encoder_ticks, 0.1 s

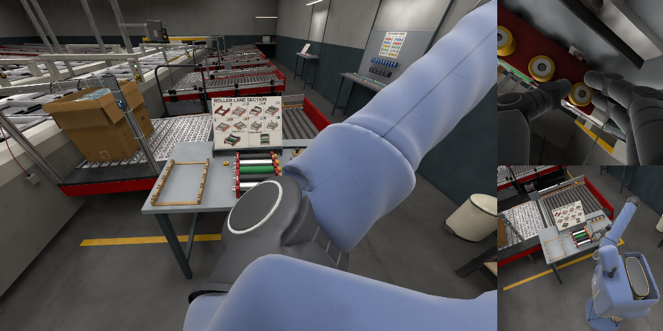R joints 51 139 -132 114 33 39 -59, 76 -764 53, 82 17 -55, -47 74 -47, 20, tips 0 -22 176, 15 14 176, -15 26 179. Torso joints 673. Base. Head -74 37. Camera 72 -93 653, 22 -77 -60, -96 -28 0
2623,3626,547,3349,2418,2496,1378,20,0,-22,176,15,14,176,-15,26,179,673,0,0,2048,1208,2465

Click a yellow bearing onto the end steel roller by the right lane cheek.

2624,3626,547,3349,2418,2496,1378,27,0,-27,176,15,20,176,-15,29,179,673,0,0,2048,1209,2465
